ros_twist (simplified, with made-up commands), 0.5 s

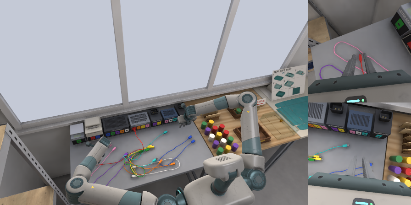R 642 -119 152, 32 -1 -95, -1 -100 1, 22. L 590 586 53, 11 45 -88, 97 -24 0, 30. Base. Camera -186 419 1348, 67 -24 -71, -31 -95 3

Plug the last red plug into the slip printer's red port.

right_twist: {linear: {x: 0.000, y: 0.000, z: 0.000}, angular: {x: 0.00, y: 0.00, z: 0.00}}
right_gripper: {position: 0.022}
left_twist: {linear: {x: 0.001, y: -0.004, z: 0.001}, angular: {x: 0.00, y: 0.00, z: 0.00}}
left_gripper: {position: 0.030}
cmd_vel: {linear: {x: 0.000, y: 0.000}, angular: {z: 0.000}}
